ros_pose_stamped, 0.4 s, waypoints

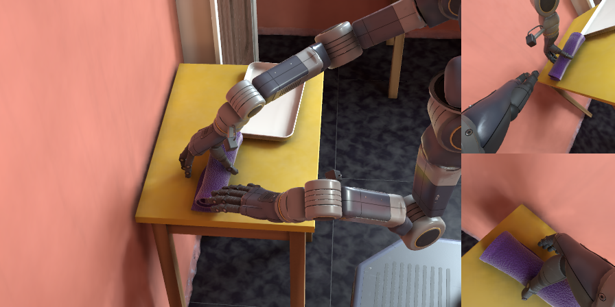R 609 77 772, -9 -1 -100, 99 10 -9, 96, tips 15 -11 123, 21 102 125, 4 104 125, -13 104 122, -28 99 105. L 455 293 853, 26 1 -97, -86 45 -23, 30, tips 56 -104 74, 27 -144 97, 4 -154 102, -18 -145 97, -40 -122 86. Base. Camera 224 1228 2008, 20 -69 -70, -97 -21 -7
right_pose: {position: {x: 0.6093, y: 0.0769, z: 0.7716}, orientation: {x: -0.668, y: -0.742, z: 0.034, w: 0.028}}
right_gripper: {position: 0.0960}
right_thumb: {thumb_x: 0.0153, thumb_y: -0.0113, thumb_z: 0.1229}
right_index: {index_x: 0.0210, index_y: 0.1022, index_z: 0.1249}
right_middle: {middle_x: 0.0037, middle_y: 0.1039, middle_z: 0.1252}
right_ring: {ring_x: -0.0126, ring_y: 0.1039, ring_z: 0.1221}
right_little: {little_x: -0.0277, little_y: 0.0995, little_z: 0.1049}
left_pose: {position: {x: 0.4548, y: 0.2934, z: 0.8528}, orientation: {x: -0.521, y: 0.843, z: -0.065, w: 0.115}}
left_gripper: {position: 0.0299}
left_thumb: {thumb_x: 0.0557, thumb_y: -0.1036, thumb_z: 0.0741}
left_index: {index_x: 0.0268, index_y: -0.1435, index_z: 0.0966}
left_middle: {middle_x: 0.0042, middle_y: -0.1535, middle_z: 0.1020}
left_ring: {ring_x: -0.0178, ring_y: -0.1450, ring_z: 0.0971}
left_little: {little_x: -0.0398, little_y: -0.1224, little_z: 0.0856}
base: {forward: 0.0000, left: 0.0000, turn_left: 0.000}

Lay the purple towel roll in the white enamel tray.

right_pose: {position: {x: 0.6039, y: 0.0752, z: 0.7714}, orientation: {x: -0.669, y: -0.743, z: -0.012, w: -0.011}}
right_gripper: {position: 0.0670}
right_thumb: {thumb_x: 0.0153, thumb_y: 0.0037, thumb_z: 0.1239}
right_index: {index_x: 0.0210, index_y: 0.0872, index_z: 0.1253}
right_middle: {middle_x: 0.0037, middle_y: 0.0830, middle_z: 0.1252}
right_ring: {ring_x: -0.0126, ring_y: 0.0843, ring_z: 0.1220}
right_little: {little_x: -0.0278, little_y: 0.0855, little_z: 0.1092}
left_pose: {position: {x: 0.4548, y: 0.2936, z: 0.8526}, orientation: {x: -0.521, y: 0.843, z: -0.065, w: 0.115}}
left_gripper: {position: 0.0295}
left_thumb: {thumb_x: 0.0566, thumb_y: -0.1036, thumb_z: 0.0741}
left_index: {index_x: 0.0267, index_y: -0.1435, index_z: 0.0966}
left_middle: {middle_x: 0.0043, middle_y: -0.1530, middle_z: 0.1017}
left_ring: {ring_x: -0.0178, ring_y: -0.1451, ring_z: 0.0971}
left_little: {little_x: -0.0404, little_y: -0.1231, little_z: 0.0848}
base: {forward: -0.0007, left: -0.0001, turn_left: 0.000}
